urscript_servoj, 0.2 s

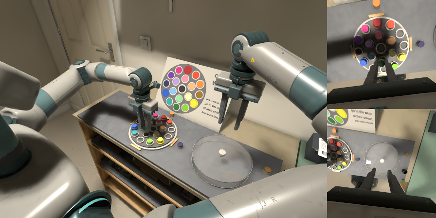R joints 121 46 -98 102 -67 100 -124, 560 -270 248, 0 0 -100, 0 -100 0, 44. L joints 90 27 -81 116 94 -99 89, 506 76 78, 0 1 -100, 0 -100 -1, 25. Torso joints 617. Base. Camera 53 -364 664, 64 47 -61, 58 -81 -1
servoj([2.1049, 0.8073, -1.7112, 1.7850, -1.1633, 1.7371, -2.1565]) # right
rq_move(167) # right
servoj([1.5689, 0.4775, -1.4050, 2.0311, 1.6408, -1.7249, 1.5576]) # left
rq_move(206) # left
set_torso([0.617])
set_base([0.000, 0.000, 0.0000])

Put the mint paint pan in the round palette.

servoj([1.5533, 0.4681, -1.4139, 2.0329, 1.6204, -1.7126, 1.5656]) # left
rq_move(255) # left
set_base([0.000, 0.000, -0.0002])
